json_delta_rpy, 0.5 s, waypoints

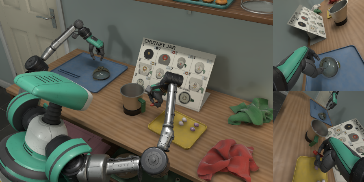R 588 -164 121, 1 0 -100, 21 98 0, 1, tips 17 34 107, 19 55 108, 7 45 64, -10 42 58, -22 42 52. L 629 368 132, -2 0 -100, -59 80 1, 16, tips 15 -25 124, 15 -68 125, 6 -44 74, -10 -40 66, -21 -39 60. Base. Camera -91 -828 878, 53 62 -58, 76 -65 0

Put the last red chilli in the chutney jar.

{"right": {"position": {"x": -10.8, "y": 133.2, "z": 31.3}, "rotation": {"roll": 0.2, "pitch": 0.0, "yaw": 1.7}, "grip": 0.00, "thumb": {"thumb_x": 0.2, "thumb_y": 6.1, "thumb_z": -3.3}, "index": {"index_x": 1.0, "index_y": -5.2, "index_z": -2.5}, "middle": {"middle_x": 0.0, "middle_y": 0.0, "middle_z": -0.8}, "ring": {"ring_x": -0.5, "ring_y": 0.8, "ring_z": -0.8}, "little": {"little_x": 0.0, "little_y": 0.0, "little_z": -1.0}}, "left": {"position": {"x": 0.3, "y": 0.1, "z": -1.4}, "rotation": {"roll": 0.0, "pitch": 0.1, "yaw": 0.0}, "grip": 0.16, "thumb": {"thumb_x": 0.1, "thumb_y": 0.0, "thumb_z": 0.0}, "index": {"index_x": -0.3, "index_y": -0.3, "index_z": 0.0}, "middle": {"middle_x": -0.1, "middle_y": 0.0, "middle_z": 0.1}, "ring": {"ring_x": 0.0, "ring_y": 0.0, "ring_z": 0.1}, "little": {"little_x": 0.2, "little_y": 0.0, "little_z": 0.1}}, "base": {"forward": 0.0, "left": -0.1, "turn_left": 0.0}}
